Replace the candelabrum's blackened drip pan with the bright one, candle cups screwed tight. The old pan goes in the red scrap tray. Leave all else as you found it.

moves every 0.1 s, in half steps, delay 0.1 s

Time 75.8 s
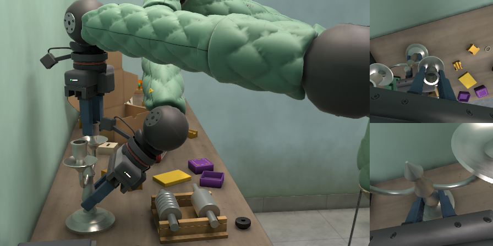C516 R452598449428569493490500600030e494489558 L454566464500600500533500595028e554519386

L503496499500446500500
L504496500500410500500
L505496499500396500500
L504496498499390502500
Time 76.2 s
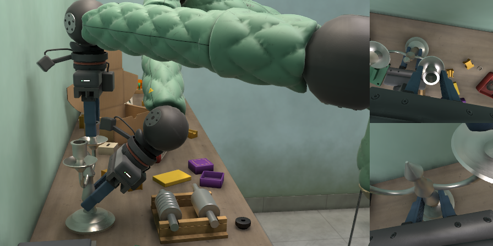C516 R452598449428569493490500600030e494489558 L455566464500600500475500597036e555516386

L503496499500390500500
L503496499500390500500
L503496499500392500500
L504496500500392500500e498490515
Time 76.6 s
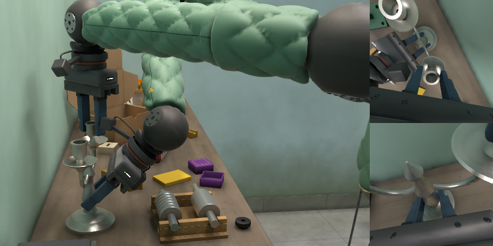C516 R452598449428569493490500600030e494489558 L454566464500600500411500546036e555512387

L504496500500390500500
L503496499499390502500
L503498499499390502500
L503496499500390500500
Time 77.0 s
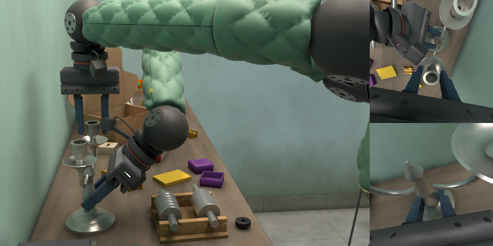C516 R452598449428569493490500600030e494489558 L454566464500600499407500464036e556507388

L504496500500392500500
L504496500500390500500e499488518
L503496499501390503500
L503496499499392502500
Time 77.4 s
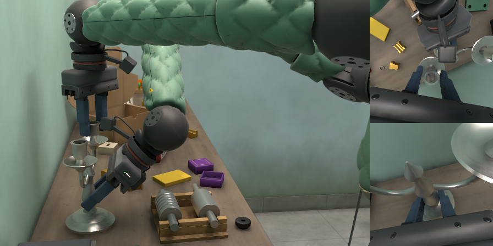C516 R452598449428569493490500600030e494489558 L455566464500600500463500407036e557502390

L503496499500390500500
L503496499500390500500
L503496499500392500500e498486524
L504494500500392500500
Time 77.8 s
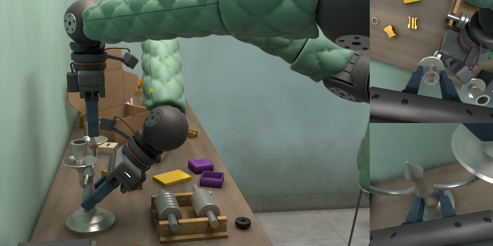C516 R452598449428569493490500600030e494489558 L454566464501600500545500411036e559496392

L504496500500392500500
L503496499500392500500
L503496499500388500500
L503496499499390502500
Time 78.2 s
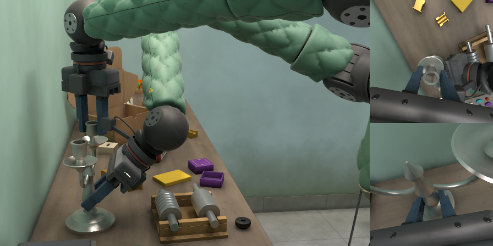C516 R452598449428569493490500600030e494489558 L455566464501600500596500473036e560490396

L503498499500390500500e498482536
L503496499500390500500
L503494499500390500500
L504496500500398500488
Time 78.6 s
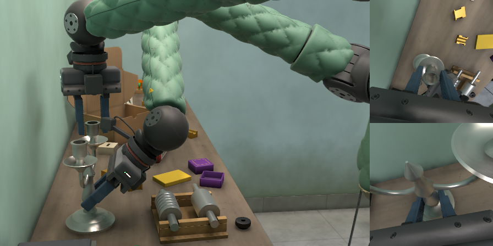C516 R452598449428569493490500600030e494489558 L454566464500600500585500553036e562482402

L504496498500442500500
L504496498500496500500
L503496499500552500500
L503496499500592500497
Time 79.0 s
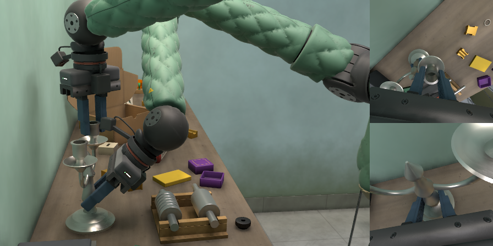C516 R452598449428569493490500600030e494489558 L455566464500600500579500561026e563481403

L504496500502608501500
L504496500502610501500
L504496500500612500500
L504496500500610500500
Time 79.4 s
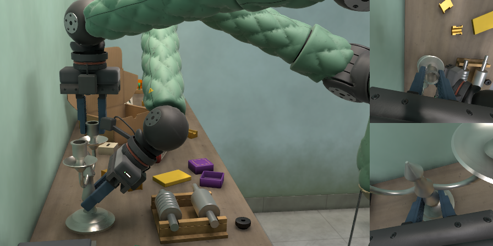C516 R452598449428569493490500600030e494489558 L454566464500600500598500481026e561489397

L504496500502608501500
L504496500501610498500
L504496500501610498500e484546496
L504496500502610501500
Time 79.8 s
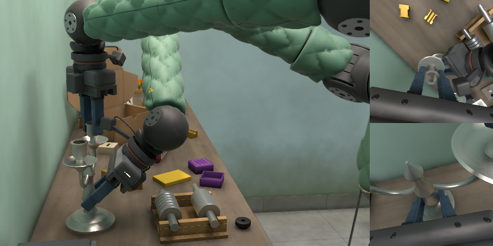C516 R452598449428569493491500600030e494489558 L454566464500600500553499415026e559496393

L504496500500610500500
L504496500501610498500
L504496500501608498500
L505496499500610500500
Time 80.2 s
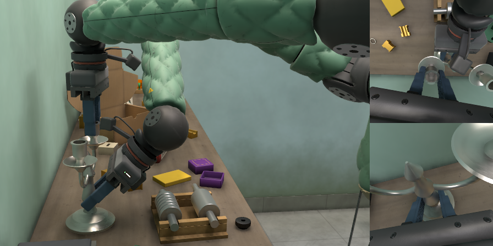C516 R452598449428569493491500600030e494489558 L454566464500600499472499404026e557502390

L505496499500608500500
L504498498501610498500e487534506
L503498499501610498500
L503498499500610500500
